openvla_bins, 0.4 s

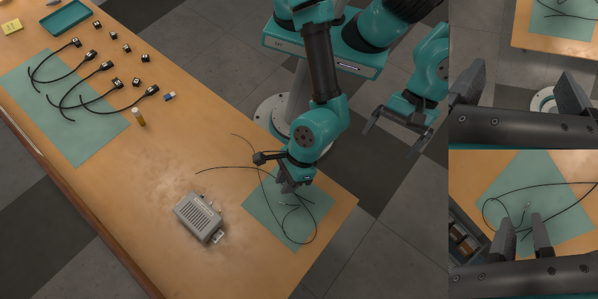R 163 91 720, -17 70 69, -28 -71 65, 24. L 391 -23 643, -24 78 58, -72 -54 43, 94. Camera 797, -4 -44 -90

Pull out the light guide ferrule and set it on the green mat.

131 120 120 131 123 129 66 128 128 128 128 128 128 255
